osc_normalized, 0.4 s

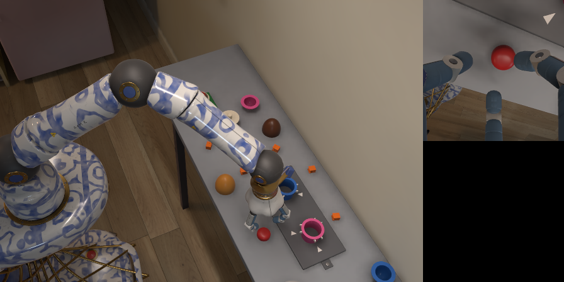R 609 -152 74, 8 3 -100, 5 -100 -2, 47, tips 0 -32 147, 27 16 147, -27 16 147. Base. Camera 348 -670 1181, 14 57 -81, 97 -23 0

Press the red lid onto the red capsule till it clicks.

[0.017, -0.105, -0.158, -0.013, 0.113, -0.181, 0.34, 0.000, 0.000, 0.000, 0.000, 0.000, 0.000, 0.000, 0.000, 0.000, 0.000, 0.000, 0.000]
